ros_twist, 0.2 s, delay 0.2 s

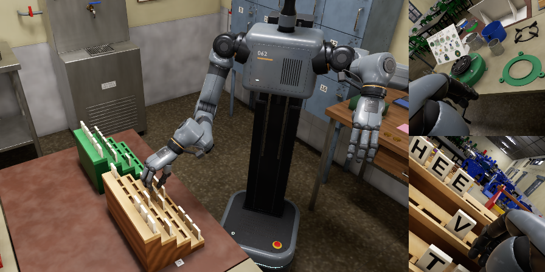R 617 -309 135, 21 -16 -96, 76 -59 26, 16, tips 17 31 123, 25 63 125, 6 63 124, -13 40 67. L 519 277 380, 0 0 -100, -100 0 0, 96, tips 17 13 122, 29 -106 123, 6 -107 125, -18 -107 121. Camera 1431 130 954, -79 -26 -56, -32 95 1

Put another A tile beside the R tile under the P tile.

right_twist: {linear: {x: 0.003, y: -0.005, z: -0.066}, angular: {x: 0.00, y: 0.00, z: 0.00}}
right_gripper: {position: 0.014}
right_thumb: {thumb_x: -0.001, thumb_y: 0.004, thumb_z: 0.005}
right_index: {index_x: 0.003, index_y: -0.007, index_z: 0.000}
right_middle: {middle_x: 0.000, middle_y: -0.006, middle_z: 0.000}
right_ring: {ring_x: 0.000, ring_y: 0.000, ring_z: 0.000}
left_twist: {linear: {x: 0.000, y: 0.000, z: 0.000}, angular: {x: 0.00, y: 0.00, z: 0.00}}
left_gripper: {position: 0.096}
left_thumb: {thumb_x: 0.000, thumb_y: 0.000, thumb_z: 0.000}
left_index: {index_x: 0.000, index_y: 0.000, index_z: 0.000}
left_middle: {middle_x: 0.000, middle_y: 0.000, middle_z: 0.000}
left_ring: {ring_x: 0.000, ring_y: 0.000, ring_z: 0.000}
